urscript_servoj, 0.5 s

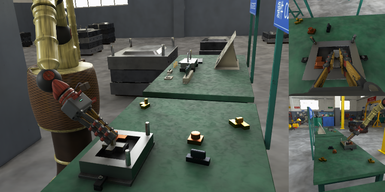R joints 53 27 53 62 -99 -41 -126, 612 -469 103, 74 9 -66, 12 -99 0, 18. Torso joints 285. Camera 1055 -1116 501, -41 85 -33, 91 41 -5
servoj([0.9214, 0.4744, 0.9199, 1.0893, -1.7283, -0.7116, -2.2061])
rq_move(221)
set_torso([0.285])

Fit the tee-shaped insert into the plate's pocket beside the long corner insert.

servoj([0.9227, 0.4859, 0.9370, 1.0776, -1.7044, -0.7109, -2.2356])
rq_move(253)
